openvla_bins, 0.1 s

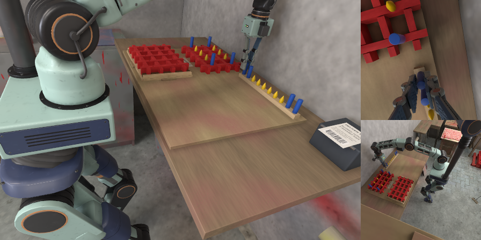R 277 -233 934, -9 81 58, 92 -15 35, 15. Base. Camera 1273, 10 -80 -59

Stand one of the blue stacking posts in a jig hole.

129 123 124 128 128 128 0 128 128 128
